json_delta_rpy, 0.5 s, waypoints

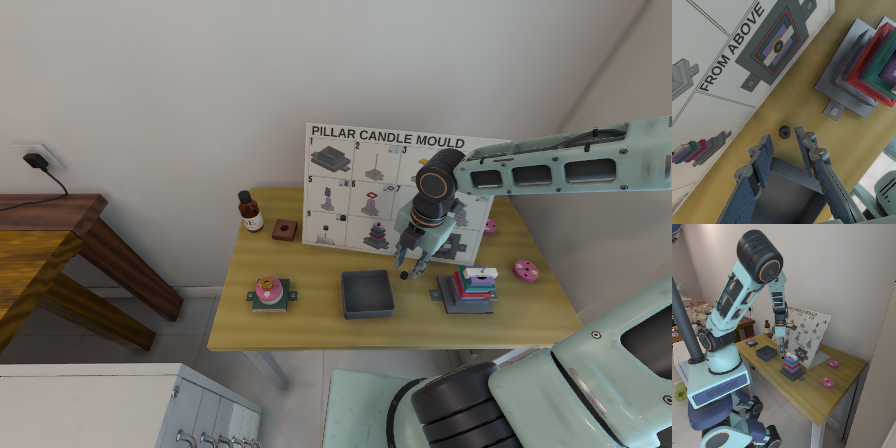R 357 19 55, 0 0 -100, -60 -80 0, 35. Base. Camera -3 145 622, 63 9 -77, 13 -99 0

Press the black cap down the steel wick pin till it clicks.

{"arm": {"position": {"x": 0.0, "y": 0.0, "z": -8.0}, "rotation": {"roll": 0.1, "pitch": -0.1, "yaw": 0.1}}}
